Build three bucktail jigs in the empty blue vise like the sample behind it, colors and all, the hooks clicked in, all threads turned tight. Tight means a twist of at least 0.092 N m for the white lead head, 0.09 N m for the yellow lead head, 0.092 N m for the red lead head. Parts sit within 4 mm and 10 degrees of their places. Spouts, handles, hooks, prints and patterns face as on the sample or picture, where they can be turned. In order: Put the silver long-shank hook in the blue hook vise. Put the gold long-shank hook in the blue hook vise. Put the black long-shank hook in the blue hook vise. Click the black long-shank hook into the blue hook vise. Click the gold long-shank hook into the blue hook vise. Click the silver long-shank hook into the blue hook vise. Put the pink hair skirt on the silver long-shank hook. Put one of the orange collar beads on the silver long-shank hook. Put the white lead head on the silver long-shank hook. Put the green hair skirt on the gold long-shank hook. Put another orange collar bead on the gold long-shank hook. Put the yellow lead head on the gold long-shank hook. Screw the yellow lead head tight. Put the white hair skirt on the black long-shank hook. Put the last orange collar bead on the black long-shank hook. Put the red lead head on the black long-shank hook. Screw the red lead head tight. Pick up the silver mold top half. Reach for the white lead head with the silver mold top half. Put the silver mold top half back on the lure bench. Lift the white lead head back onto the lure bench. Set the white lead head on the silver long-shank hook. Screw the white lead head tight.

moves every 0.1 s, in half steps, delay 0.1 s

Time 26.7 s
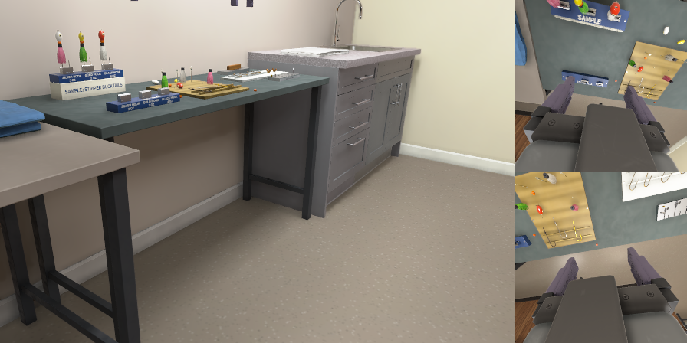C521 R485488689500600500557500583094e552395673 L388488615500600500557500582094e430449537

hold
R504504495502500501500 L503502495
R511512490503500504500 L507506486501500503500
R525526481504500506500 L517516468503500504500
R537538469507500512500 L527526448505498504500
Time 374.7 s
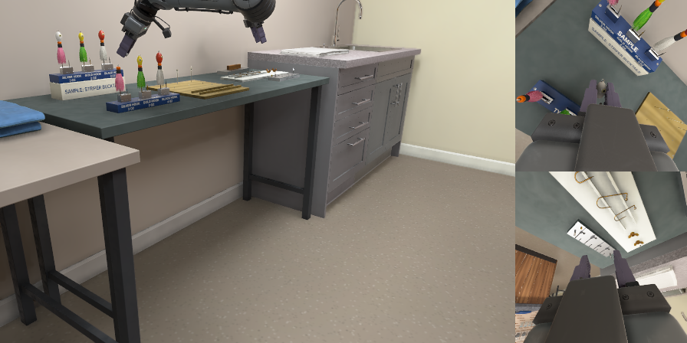C521 R507525760537591518456500590045e531418776 L391528593442579519512484598018e498487539

L502458454502504538500
L505460452502502537500
L506464450504502537500
L507470448504502537500
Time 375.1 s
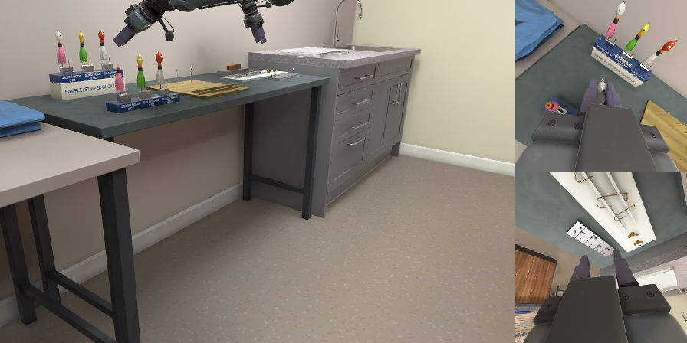C521 R507525760537591518456500590045e531418776 L392519583423560523519486597018e513476530

L508476446502502537500
L510480447502502537500
L510490447502500538500
L510502447502500538500
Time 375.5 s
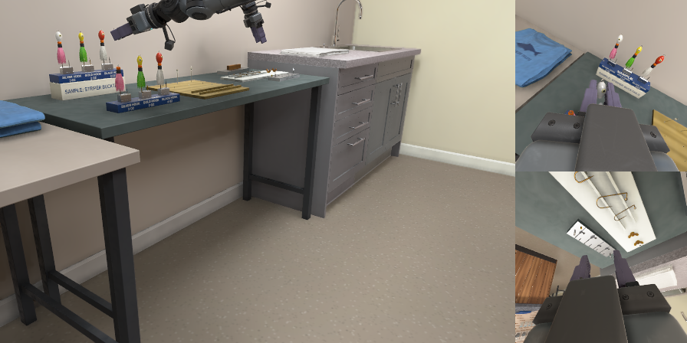C521 R507525760537591518456500590045e531418776 L394514571410536526524491597018e525469530

L511516454502500537500
L507526461502500537500
L506536474502500537500
L504538487502498534500
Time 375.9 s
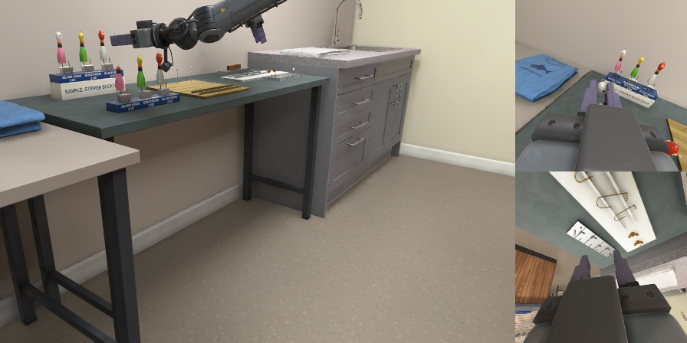C521 R507525760537591518456500590045e531418776 L396518562404509526525496597018e529470534

L501532494501498525500
L499526497499500515500
L500522500499500506500
L500520500
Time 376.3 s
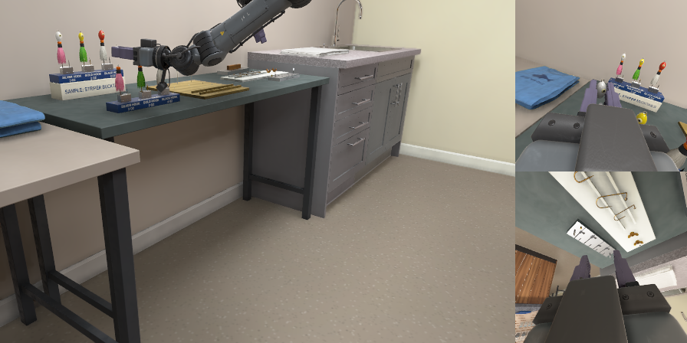C521 R507525760537591518456500590045e531418776 L397525560403493525525501597018e524477540

L500512500
hold
hold
hold
hold
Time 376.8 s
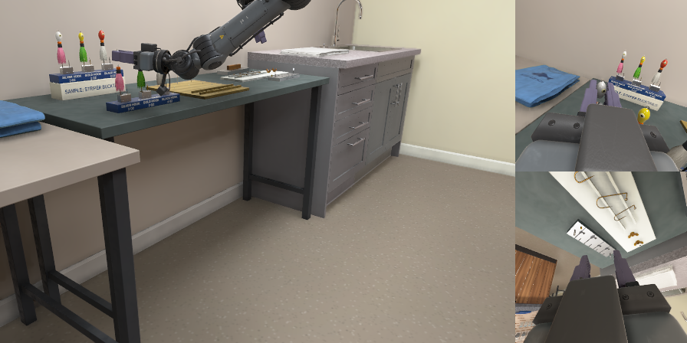C521 R507525760537591518456500590045e531418776 L397527560403493525525500597018e523478541

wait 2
L499508502501500503500
L497516501
L497516501501500503500
L500514500
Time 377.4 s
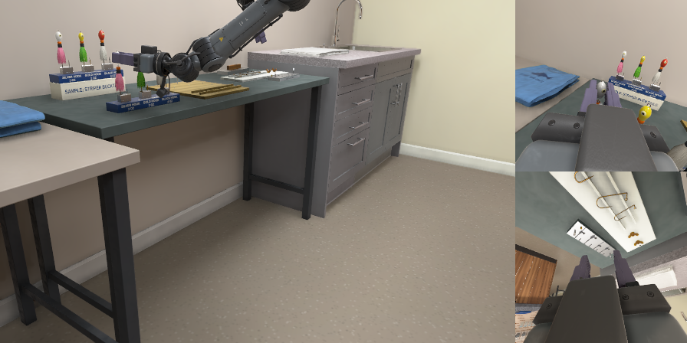C521 R507525760537591518456500590045e531418776 L397529560404491525525500597018e522480542

hold
hold
L499500502
hold
